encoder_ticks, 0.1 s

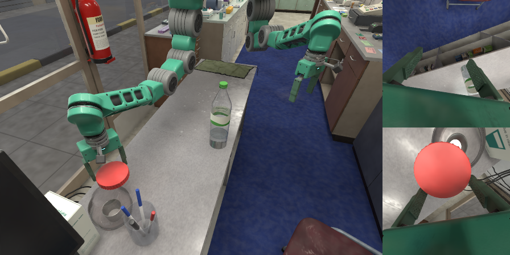R joints 61 19 48 42 125 141 61, 279 -746 168, -1 1 -100, 6 -100 -1, 97. L joints -28 11 91 13 115 154 143, 476 -17 303, 0 0 -100, 0 -100 0, 104. Torso joints 286. Base. Camera 832 -786 729, -64 44 -63, 57 82 -1
2746,2264,2591,2525,3472,3655,2738,97,1730,2174,3084,2195,3359,3795,3677,104,286,0,0,2048

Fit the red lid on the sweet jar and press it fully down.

2737,2417,2474,2439,3549,3547,2824,88,1730,2175,3083,2193,3358,3796,3676,104,286,0,0,2048
